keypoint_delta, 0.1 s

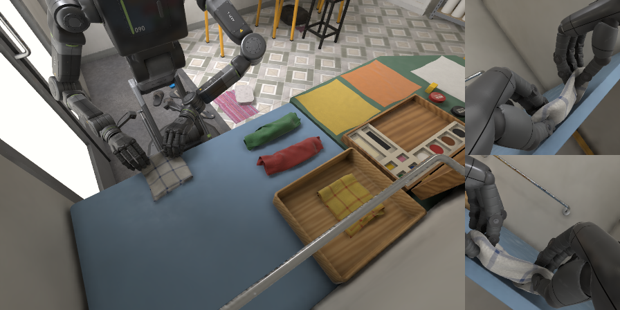R -308 628 410, 57 64 -52, 47 -77 -44, 1, tips 16 41 122, 20 57 124, 4 58 124, -13 55 122, -27 57 109. L -235 642 459, -20 64 -74, 17 77 62, 1, tips 17 -40 123, 21 -57 126, 4 -56 125, -13 -51 121, -28 -53 109. Base. Camera 663, -2 82 57, 100 2 0

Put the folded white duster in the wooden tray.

R499501501503496498499503502t501507498i500495498m500497499r500498500l500498500 L500500500499496498501503503t500489496i499508497m500504498r500500500l500500500 B500500500
